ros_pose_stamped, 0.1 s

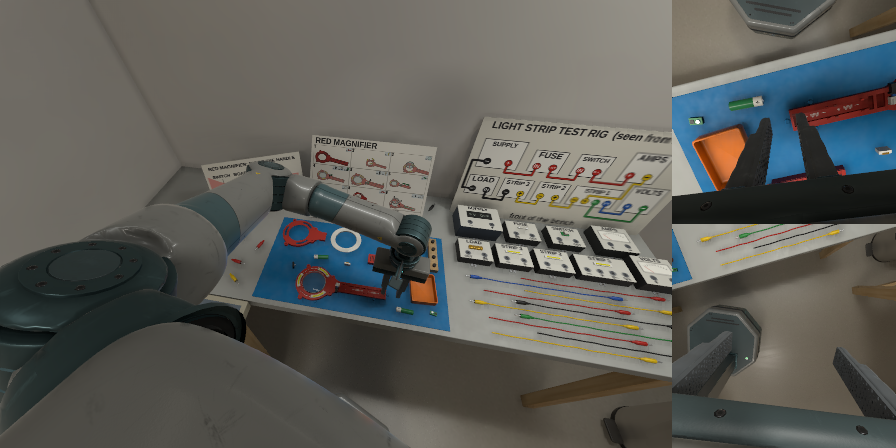R 450 -427 430, 0 0 -100, 0 -100 0, 128. L 483 92 61, -1 0 -100, -30 95 1, 31. Base. Head 33 50. Camera 120 41 756, 54 35 -77, 55 -84 0
right_pose: {position: {x: 0.4495, y: -0.4272, z: 0.4301}, orientation: {x: -1.000, y: 0.000, z: 0.001, w: 0.001}}
right_gripper: {position: 0.1280}
left_pose: {position: {x: 0.4829, y: 0.0917, z: 0.0607}, orientation: {x: 0.152, y: -0.988, z: -0.002, w: 0.004}}
left_gripper: {position: 0.0310}
base: {forward: 0.0000, left: 0.0000, turn_left: 0.000}
head: {pan: 0.580, tilt: 0.872}

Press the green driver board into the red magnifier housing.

right_pose: {position: {x: 0.4493, y: -0.4273, z: 0.4301}, orientation: {x: -1.000, y: 0.000, z: 0.001, w: 0.001}}
left_pose: {position: {x: 0.5031, y: 0.0172, z: 0.0603}, orientation: {x: 0.131, y: -0.991, z: 0.000, w: -0.002}}
head: {pan: 0.578, tilt: 0.872}
